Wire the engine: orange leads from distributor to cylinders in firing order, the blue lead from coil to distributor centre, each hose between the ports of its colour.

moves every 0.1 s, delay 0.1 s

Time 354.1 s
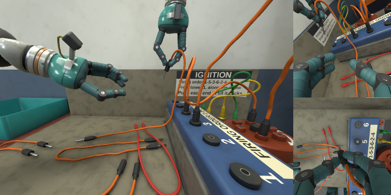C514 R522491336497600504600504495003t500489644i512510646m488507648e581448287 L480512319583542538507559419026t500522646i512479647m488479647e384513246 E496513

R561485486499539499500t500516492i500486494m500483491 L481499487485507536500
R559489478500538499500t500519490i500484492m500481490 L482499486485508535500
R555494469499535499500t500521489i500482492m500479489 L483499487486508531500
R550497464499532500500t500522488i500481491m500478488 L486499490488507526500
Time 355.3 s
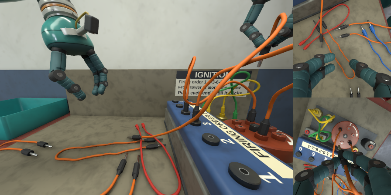C514 R570483312500600500542500409002t500489644i512509646m488506647e620444259 L465512308524597498459509409026t500522646i512479647m488479647e394481269 E496513

Rm500484492
hold
hold
hold
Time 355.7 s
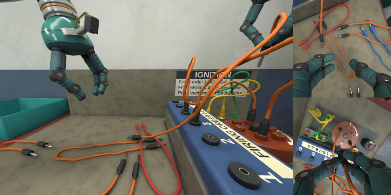C514 R570483312500600500543500410002t500489644i512510646m488506647e620444260 L466512308524597498459509409026t500522646i512479647m488479647e394481269 E496513

hold
hold
hold
hold
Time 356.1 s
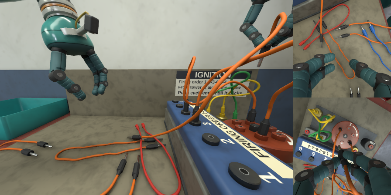C514 R570483312500600500543500410002t500489644i512510646m488506647e620444260 L466512308524597498459509409026t500522646i512479647m488479647e394481269 E496513

hold
R499501500498495499500
R498502500496490499500
R496504500493482499500e491498510
R494505499490475499500
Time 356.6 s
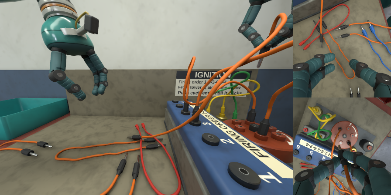C514 R570484312501600497549497413002t500489644i512510646m488506647e619444261 L466512308524597499459509409026t500522646i512479647m488479647e394481269 E496513

R492508499487469499500
R491512499485466501500e482501519
R492524499485467503500e483501517
R493535499487471504500e487505514
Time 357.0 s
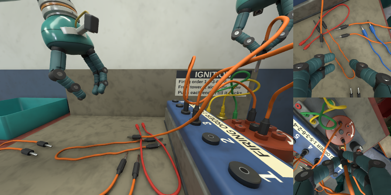C514 R567487311506598480581484443002t500489644i512510646m488506647e613444268 L466512308524597499459509409026t500522646i512479647m488479647e394481269 E496513

R496544499491480503500e493512512
R498546500496490501500
R500546500
R500541500500500501500t500516492i500486494
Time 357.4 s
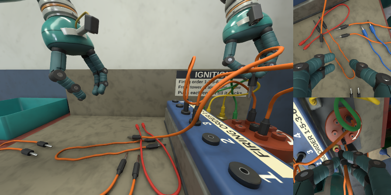C514 R565504310510595469594481473002t500489644i512510646m488506647e609449273 L466512308524597498459509409026t500522646i512479647m488479647e394481269 E496513

R500531499t500515493i500487494
R500521500500500500500
R500510500
hold
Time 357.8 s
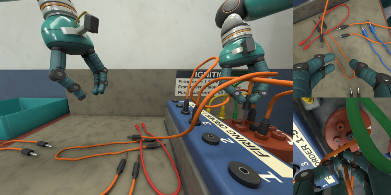C514 R565518310510595469594481473002t500489644i512510646m488506647e610455275 L466512308524597499459509409026t500522646i512479647m488479647e394481269 E496513

R500500500
hold
hold
hold
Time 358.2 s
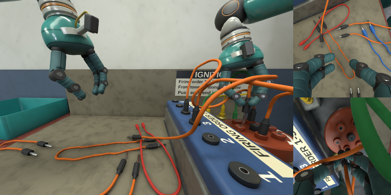C514 R565519310510595469594481473002t500489644i512510646m488506647e610455275 L466512308524597499459509409026t500522646i512479647m488479647e394481269 E496513

hold
hold
hold
hold
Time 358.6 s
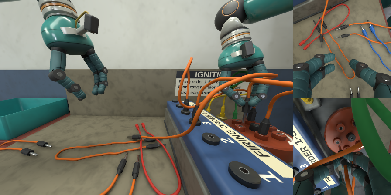C514 R565519310510595469594481473002t500489644i512510646m488506647e610455275 L466512308524597498459509409026t500522646i512479647m488479647e394481269 E496513

hold
hold
R500504502
R500508504500500501500
